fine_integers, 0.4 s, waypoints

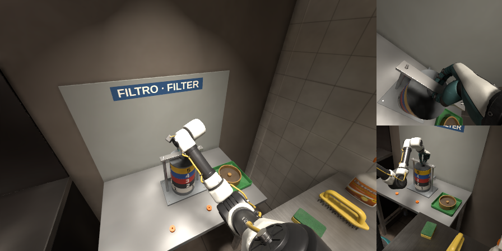R 521 -393 285, 0 0 -100, 97 -26 0, 26, tips 14 25 125, 24 66 126, 6 65 126, -10 43 55, -22 42 51. Base. Camera 62 -62 790, 66 -54 -52, -63 -78 0
52113,-39332,28463,24887,19154,15,2558,1437,2486,12453,2381,6550,12591,598,6537,12564,-995,4284,5549,-2193,4194,5087,0,0,0

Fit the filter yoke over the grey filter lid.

52163,-39305,29252,24955,19058,11,4048,1524,1936,12419,2381,7450,12492,598,7437,12464,-991,4050,6292,-2101,3970,5707,17,13,1
